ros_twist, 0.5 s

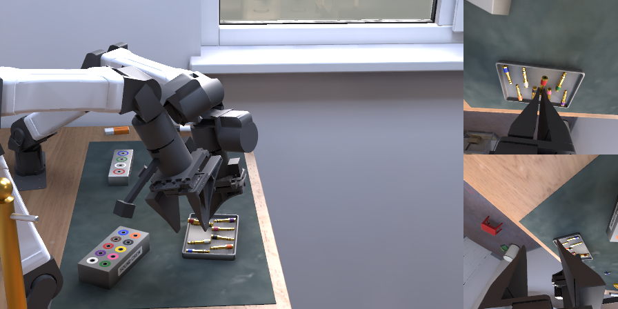R 327 -260 141, 43 1 -90, -70 63 -33, 54. L 387 -76 41, 17 -11 -98, 39 92 -4, 5. Camera 135 -1302 767, 22 88 -43, 97 -24 1

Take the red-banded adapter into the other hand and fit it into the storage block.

right_twist: {linear: {x: -0.113, y: 0.175, z: 0.061}, angular: {x: -0.19, y: -0.12, z: 0.36}}
right_gripper: {position: 0.038}
left_twist: {linear: {x: -0.036, y: 0.012, z: 0.054}, angular: {x: -0.20, y: 0.48, z: 0.40}}
left_gripper: {position: 0.000}
